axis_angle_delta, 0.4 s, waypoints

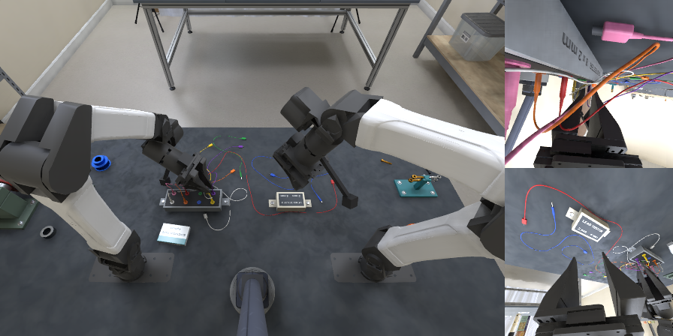R 235 -126 124, 23 23 -94, -70 71 0, 45. L 260 124 44, -31 -80 -51, 92 -38 4, 14. Head 0 54. Camera -87 0 635, 58 0 -81, 0 -100 0

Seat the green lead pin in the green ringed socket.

right position: 0.0 0.0 0.0; rotation: -0.48 0.55 0.68 0.1; gripper: 4.4
left position: -0.1 0.3 0.7; rotation: 0.12 0.99 -0.03 1.1
head: 0.1 0.0
